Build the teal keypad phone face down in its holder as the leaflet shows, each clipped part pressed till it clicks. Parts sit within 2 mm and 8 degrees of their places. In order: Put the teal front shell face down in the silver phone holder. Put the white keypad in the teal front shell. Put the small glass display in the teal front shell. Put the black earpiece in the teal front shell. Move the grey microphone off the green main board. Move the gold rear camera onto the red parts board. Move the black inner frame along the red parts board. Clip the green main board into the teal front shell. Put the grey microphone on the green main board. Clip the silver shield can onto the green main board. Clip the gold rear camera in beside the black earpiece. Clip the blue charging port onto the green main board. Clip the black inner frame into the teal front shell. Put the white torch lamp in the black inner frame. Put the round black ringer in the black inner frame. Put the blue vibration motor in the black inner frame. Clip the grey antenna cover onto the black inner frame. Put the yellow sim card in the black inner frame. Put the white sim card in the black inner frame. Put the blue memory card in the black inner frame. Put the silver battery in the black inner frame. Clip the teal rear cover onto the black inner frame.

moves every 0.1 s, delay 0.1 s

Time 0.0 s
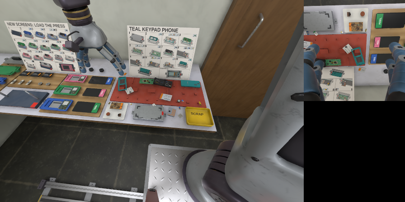C555 R452562334500600500400500509126t518426647i518574647m482574647r482426647e517471273 E505556

hold
R498500497
R494500493
R488475491
R483437494500501500500
R486431496
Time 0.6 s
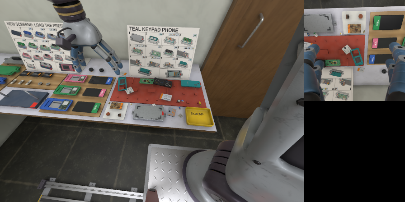C555 R448555331500600500400500510126t518426647i518574647m482574647r482426647e517470272 E505556

R493462498
hold
hold
hold
R500500501
R501500502 B500500501
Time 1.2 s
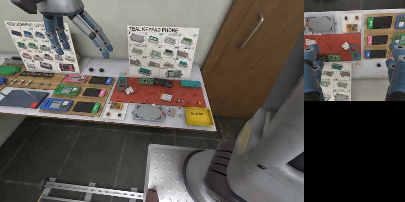C555 R446541331500600500401500510126t518426647i518574647m482574647r482426647e517470270 E505556

R503500502 B500500502
R505500503500501500500 B500499504
R506500504500502500500 B500499506
R508500506500502500500 B500498508
R509500507500502500500 B500498510
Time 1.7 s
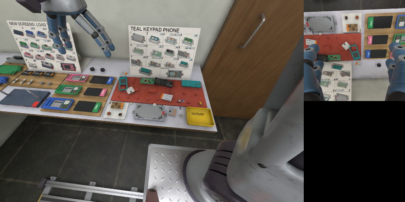C555 R447541332500600500401500511126t518426647i518574647m482574647r482426647e518470271 E505556

R511500508500502500500 B500498511
R512501508500503500500 B500498513
R515500509500503500500 B500498514
R516500510500503500500 B500497516
R517500511500503500500 B500497517
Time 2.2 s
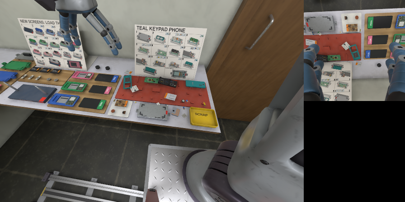C556 R454542334500600500401500513126t518426647i518574647m482574647r482426647e523469270 E505556

R519500512500504500500 B500497519
R521499512500504499500 B499497520
R522500512500504499500 B499496521
R522500512500504500500 B500496522
R524501514500505500500 B500496523
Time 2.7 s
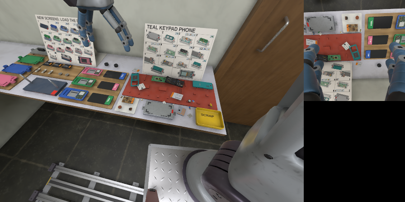C555 R465541338500600500402500520126t518426647i518574647m482574647r482426647e528468270 E505556

R525499513501505500500 B499496524
R526500513501505500500 B499495525
R527500513500505500500 B500495525
R528500513500505499500 B499495526
R529500513500505499500 B499496526
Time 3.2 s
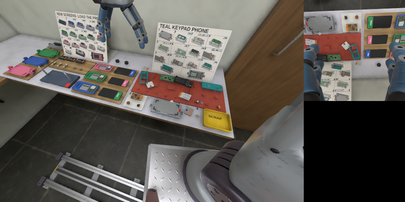C556 R476544345499600500404499529126t518426647i518574647m482574647r482426647e530470268 E505556

R529499512500505500500 B499496526
R529501513500506500500 B499496526
R529499510500506500500 B499495527
R530501512500505500500 B499495527
R530500511500505500500 B498495526
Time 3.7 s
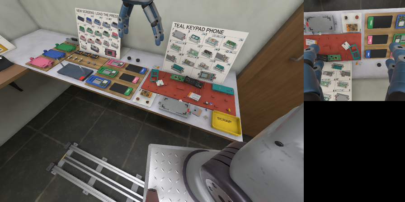C556 R489543353500600500408500539126t518426647i518574647m482574647r482426647e533469270 E505556

R529499509500505499500 B498496525
R529500509500505499500 B499496525
R529500509500505500500 B499496525
R528501508500505500500 B498496524
R527500507500505500500 B498496523
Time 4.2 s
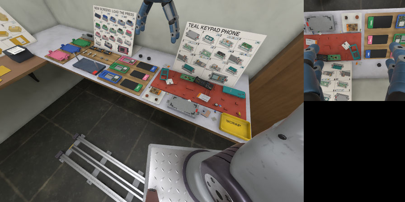C555 R505542358500600500412500547126t518426647i518574647m482574647r482426647e537467271 E505556

R526500507500505499500 B499496522
R526500506500504499500 B499496522
R524500505500504500500 B498497521
R522500505501504500500 B498497519
R521500504501503500500 B499497517
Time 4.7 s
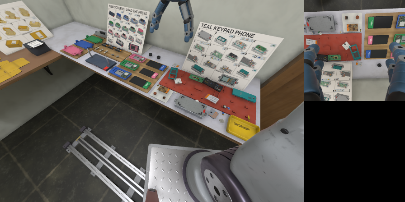C555 R521541360500600500415500553126t518426647i518574647m482574647r482426647e545466271 E505556

R520500504500503500500 B499497516
R518499503500503500500 B499498515
R516500503500503499500 B499498514
R514500502500502499500 B499498512
R512500502500502500500 B499499510
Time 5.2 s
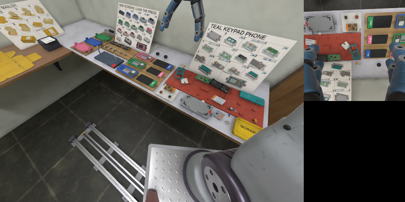C555 R527541364500600500418500557126t518426647i518574647m482574647r482426647e543466272 E505556

R510500501 B499499508
R507500501500501500500 B499499506
R506500500 B499499505
R503500500500501500500
R502500500
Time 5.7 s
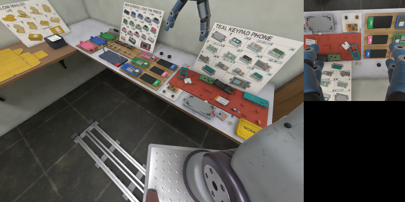C556 R538540363500600500420500560126t518426647i518574647m482574647r482426647e549465270 E505556

hold
hold
hold
R500501500
R500506500e500505501
R500512501e500512501
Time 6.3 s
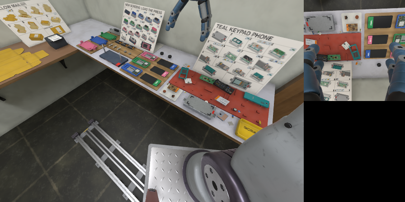C556 R538540363500600500421500561126t518426647i518574647m482574647r482426647e549465270 E505556

R500519501e501519501
R500524500e501521501
R500528500e501522501
R500526500e500522501
R500524500e500522500
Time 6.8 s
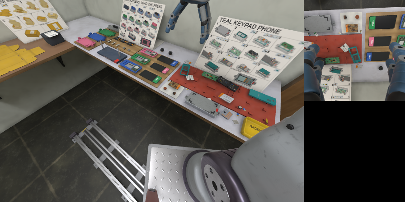C556 R531542362500600500421500561126t518426647i518574647m482574647r482426647e542464269 E505556

R500522500e500522500
R500522500e500522500
R500522499e500522500
R500523499e500522499
R500522500e500522500
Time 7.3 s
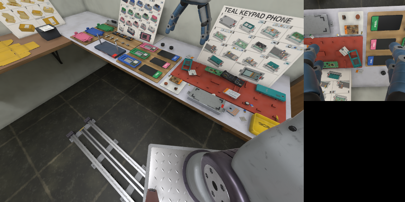C556 R536547357500600500420500560126t518426647i518574647m482574647r482426647e548468265 E505556

R500521500e500522500
R500520500e500522499
R500522499e500522499
R500522500e500522500
R500521500e500522500
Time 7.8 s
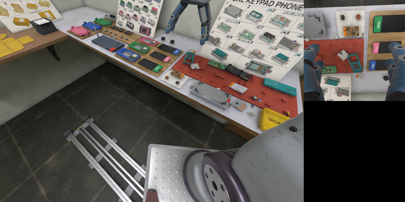C555 R534545360500600500421500561126t518426647i518574647m482574647r482426647e545467268 E505556

R500519500e500522500
R500515500e500522499
R500510500e500516499
hold
hold
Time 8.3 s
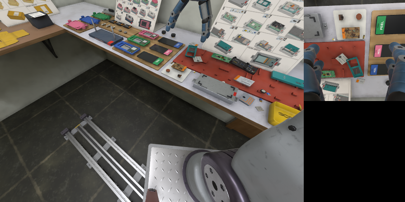C556 R531540366500600500420500560126t518426647i518574647m482574647r482426647e543465273 E505556

hold
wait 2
E494497
E472487
E439472
E404456
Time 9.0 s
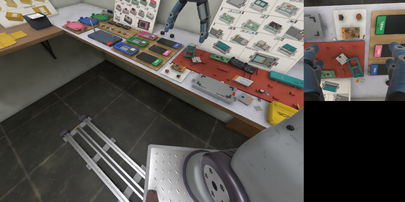C555 R530540366500600500420500560126t518426647i518574647m482574647r482426647e543465273 E504555

E379443
E369439
E376442
E400454
E437470
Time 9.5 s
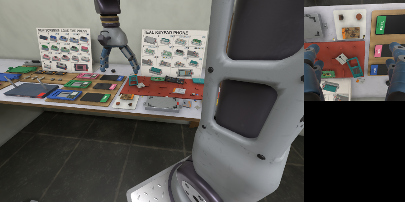C542 R466546359500600500401500513126t518426647i518574647m482574647r482426647e522470284 E472540

hold
hold
hold
hold
hold
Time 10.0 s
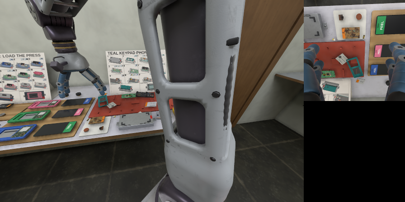C534 R434551345500600500401500484126t518426647i518574647m482574647r482426647e509476289 E459534

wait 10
R503495501
R510491501
R525491503
R541495505
R556498507
R565499508500499500500
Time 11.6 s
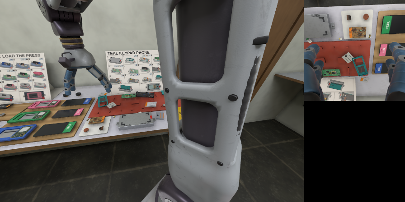C534 R443548346499600500401499484126t518426647i518574647m482574647r482426647e516474286 E459534

R570500508
R569500508
R563501508
R554503507
R538507504
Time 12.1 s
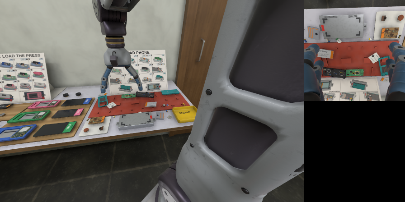C534 R476548350498600500401498483126t518426647i518574647m482574647r482426647e530473273 E459534

R522510502
R509509502
R503504501
R500500500500499499500
hold
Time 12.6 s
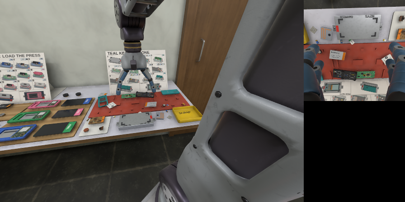C534 R487552351499600500401499483126t518426647i518574647m482574647r482426647e532473270 E459534

hold
R503495501
R508490502
R523490504
R539494506
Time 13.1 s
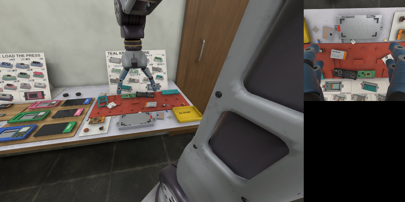C534 R489550352500600500402500482126t518426647i518574647m482574647r482426647e532473269 E459534

R555498509
R564499511
R569500511
R569500510500500499500
R562502510
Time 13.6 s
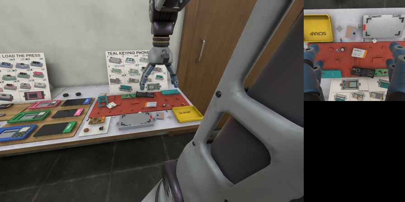C534 R515548356499600500402499482126t518426647i518574647m482574647r482426647e531474264 E459534

R553503509
R537507506
R522510504
R509509502
hold
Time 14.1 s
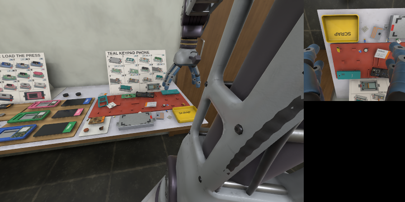C534 R538551360499600500402499482126t518426647i518574647m482574647r482426647e528473268 E459534

hold
hold
R497500500
R492500501500499500500
R487500502
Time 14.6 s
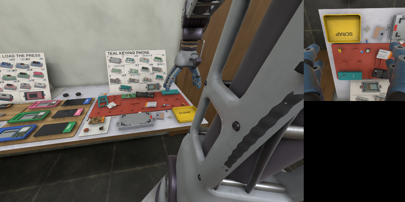C534 R538552360500600500402500482126t518426647i518574647m482574647r482426647e528473268 E459534

R483500502500498500500t500502500i500498500m500498500r500501500
R478500503500497500500t500505500i500495500m500495500r500505500
R472500504500496500500t500508500i500492500m500492500r500508500
R465500505500495500500t500510500i500491500m500491500r500510500
R460501504500494500500t500510500i500490500m500490500r500510500
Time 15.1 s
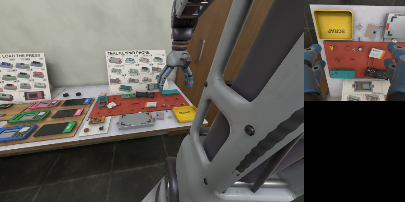C534 R529552361500600500402500478121t518432647i518568647m482568647r482432647e529473269 E459534

R458501505500493501500t500508500i500490500m500490500r500510500
R458502505500493501500t500505500i500489500m500489500r500511500
R458502505500493501500t500505500i500489500m500489500r500511500
R457502505500492500500t500506500i500489500m500489500r500511500
R457503506500492500500t500507500i500489496m500489496r500511496
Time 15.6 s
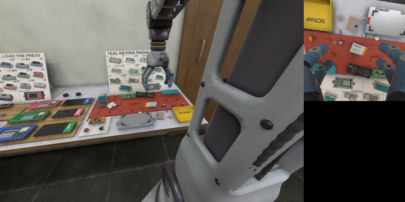C534 R508552364501600500406500467092t518444647i518552647m482552647r482448647e529473274 E459534

R458504505500492501500t500508499i500489491m500489491r500511491
R458506505500492501500t500508499i500489488m500489488r500511488
R458506505500492501500t500509495i500490487m500490487r500510487
R458508506500492501500t500509491i500496493m500496493r500504493
R459508505501492501500t500509489i500497496m500497496r500503496
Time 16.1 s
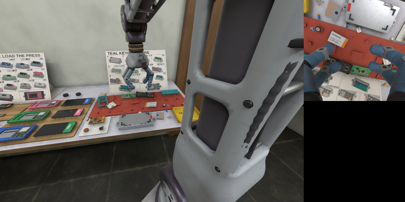C534 R487555366501600500411501454060t518457645i518533635m482533635r482467635e525473283 E459534

R459510505501492500500t500509489
R459511505500492500500t500508496i500497498m500497498r500503498
R460514505500492501500t500508501i500485495m500485495r500515495
R461516505500492501500t500497501i500500501m500500501r500500501
R462519504500493501500t500498497i500503502m500503502r500497502
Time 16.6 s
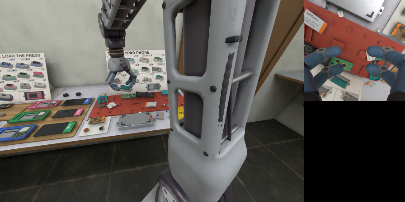C534 R466560369501600500419501442039t518471634i518527629m482527629r482473629e517475293 E459534

R464522504500493500500t500499496i500507502m500507502r500493502
R467526504501493501500
R471529504500493500500
R479530503500495500500
R486530502500496501500
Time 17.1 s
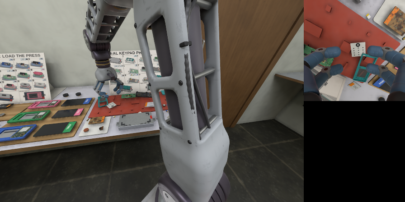C534 R448571371501600500427501432043t518470631i518530631m482530631r482470631e506479303 E459534

R492526500501496501500
R496521500
R498515500500498500500
R499511500
R500507500
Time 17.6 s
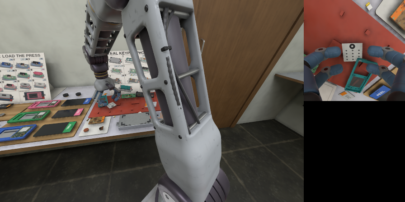C534 R444583371501600501431501428043t518470631i518530631m482530631r482470631e500482307 E459534

hold
hold
hold
R501501500
R502502499501500501500
R504504499
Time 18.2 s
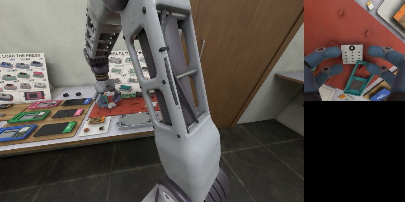C534 R444585371501600501431501428043t518470631i518530631m482530631r482470631e500482308 E459534

R504504498
R504504499
R504504499501500501500
R502505500
R501506499
